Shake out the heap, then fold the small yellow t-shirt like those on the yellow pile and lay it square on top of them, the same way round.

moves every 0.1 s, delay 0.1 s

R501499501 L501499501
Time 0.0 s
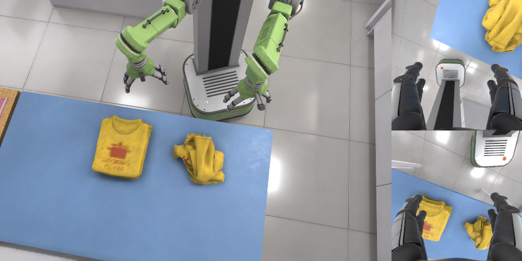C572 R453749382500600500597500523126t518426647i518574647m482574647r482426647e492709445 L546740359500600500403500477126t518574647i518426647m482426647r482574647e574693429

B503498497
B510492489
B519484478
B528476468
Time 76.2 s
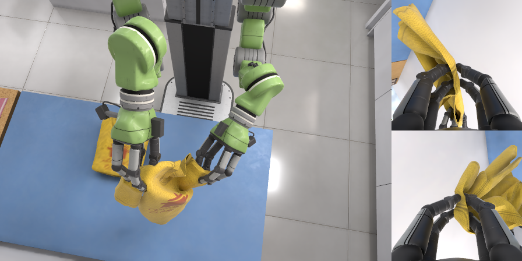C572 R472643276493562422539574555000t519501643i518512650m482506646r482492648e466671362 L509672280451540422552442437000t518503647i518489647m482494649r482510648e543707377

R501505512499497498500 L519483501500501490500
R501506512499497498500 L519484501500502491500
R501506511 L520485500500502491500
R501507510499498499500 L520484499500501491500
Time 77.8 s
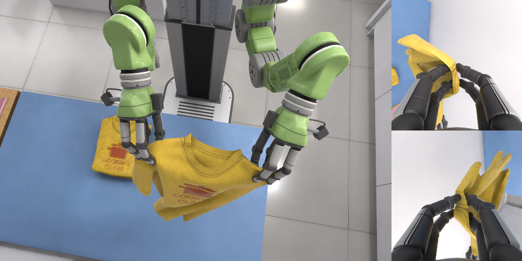C572 R474652289507557418538574555000t519502643i518512650m482505646r482492648e461685372 L536652278466557426517426435000t518503647i518488647m482494649r482509647e552684360

hold
hold
hold
hold
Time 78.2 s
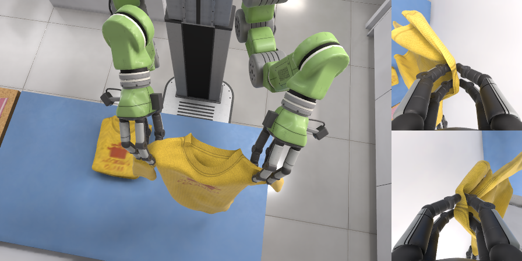C572 R474652289507557418538574555000t519502643i518512650m482506646r482492648e461685372 L536652279466557426517426435000t518503647i518488647m482494649r482509647e552685360

hold
hold
hold
hold
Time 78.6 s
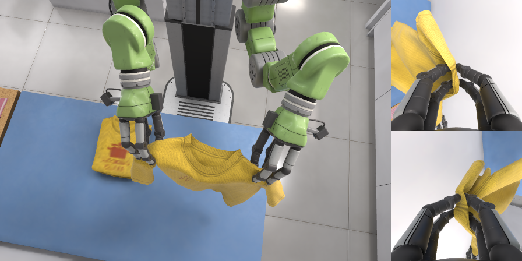C572 R474652289507557418538574555000t519502643i518512650m482505646r482492648e461685372 L536652278466557426517426435000t518503647i518488647m482494649r482509647e552685360

hold
hold
hold
hold
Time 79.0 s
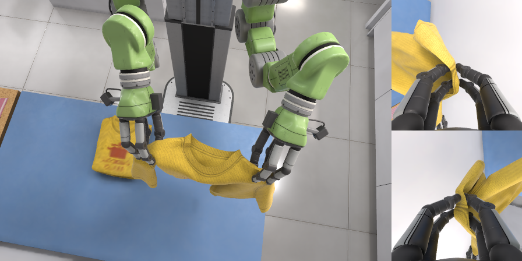C572 R474652289507557418538574555000t519502643i518512650m482505646r482492648e461685372 L536652278466557426517426435000t518503647i518488647m482494649r482509647e552685360

hold
hold
hold
hold
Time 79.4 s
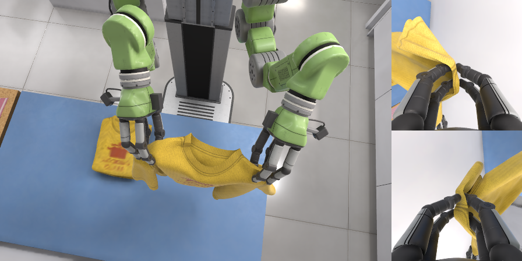C572 R474652289507557418538574555000t519502643i518512650m482505646r482492648e461685372 L536652278466557426517426435000t518503647i518488647m482494649r482509647e552685360

hold
hold
hold
hold
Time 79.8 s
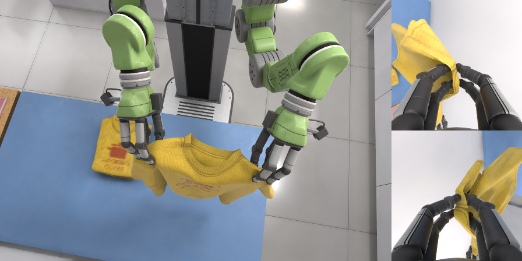C572 R474652289507557418538574555000t519502643i518512650m482505646r482492648e461685372 L536652278466557426517426435000t518503647i518488647m482494649r482509647e552685360

hold
hold
hold
hold
